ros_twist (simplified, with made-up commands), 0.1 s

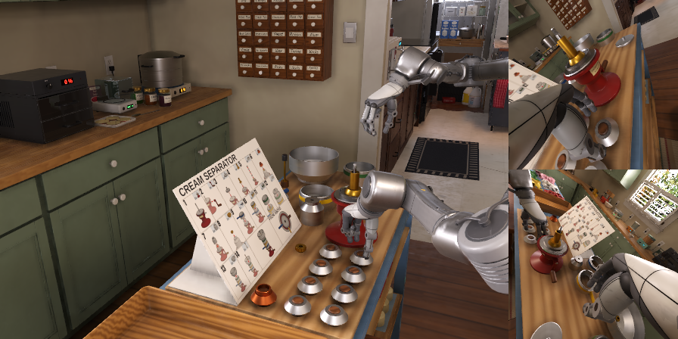R 522 -189 267, 0 0 -100, 76 65 0, 30, tips 15 28 134, 26 74 135, 7 74 136, -11 43 71. L 479 202 71, 1 -1 -100, -64 77 -2, 64, tips 12 -10 134, 26 -91 135, 7 -91 135, -11 -44 71. Base. Camera 267 1254 679, 41 -84 -35, -90 -43 -2

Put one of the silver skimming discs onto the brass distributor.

right_twist: {linear: {x: 0.000, y: 0.000, z: 0.000}, angular: {x: 0.00, y: 0.00, z: 0.00}}
right_gripper: {position: 0.030}
right_thumb: {thumb_x: 0.000, thumb_y: 0.000, thumb_z: 0.000}
right_index: {index_x: 0.000, index_y: 0.000, index_z: 0.000}
right_middle: {middle_x: 0.000, middle_y: 0.000, middle_z: 0.000}
right_ring: {ring_x: 0.000, ring_y: 0.000, ring_z: 0.000}
left_twist: {linear: {x: -0.001, y: -0.004, z: -0.074}, angular: {x: 0.00, y: 0.00, z: 0.00}}
left_gripper: {position: 0.067}
left_thumb: {thumb_x: 0.000, thumb_y: 0.000, thumb_z: 0.000}
left_index: {index_x: 0.000, index_y: 0.000, index_z: 0.000}
left_middle: {middle_x: 0.000, middle_y: 0.000, middle_z: 0.000}
left_ring: {ring_x: 0.000, ring_y: 0.000, ring_z: 0.000}
cmd_vel: {linear: {x: 0.000, y: 0.000}, angular: {z: 0.00}}
